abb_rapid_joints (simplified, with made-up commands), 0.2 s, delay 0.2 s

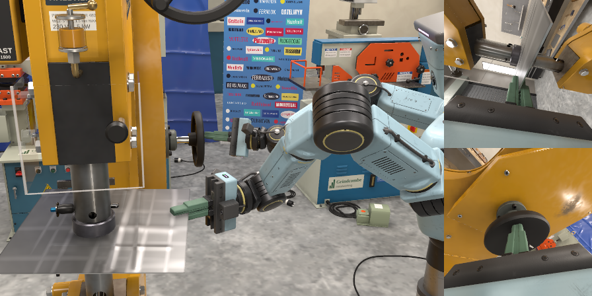R joints 104 -4 -125 68 3 -45 -119, 686 102 1168, 94 35 -2, 17 -39 91, 0. L joints -26 133 -5 124 27 -96 50, 411 573 1195, 42 91 0, 0 0 -100, 1. Torso joints 330. Camera -142 1220 1647, 54 -77 -35, -82 -58 1
T_ROB_R: MoveAbsJ [103.7,-3.7,-125.0,67.6,2.9,-45.2,-119.1], v10, fine, tool0;
T_ROB_R: g_MoveTo 0.0;
T_ROB_L: MoveAbsJ [-26.2,133.3,-5.1,124.4,27.0,-95.6,49.5], v10, fine, tool0;
T_ROB_L: g_MoveTo 1.4;
Set_torso [330.2];

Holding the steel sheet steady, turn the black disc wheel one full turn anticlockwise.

T_ROB_R: MoveAbsJ [94.9,-4.9,-122.8,60.5,-3.8,-42.7,-119.1], v200, fine, tool0;
T_ROB_L: MoveAbsJ [-26.6,133.3,-4.8,123.8,27.2,-95.1,49.3], v20, fine, tool0;
T_ROB_L: g_MoveTo 0.3;
Set_torso [328.8];
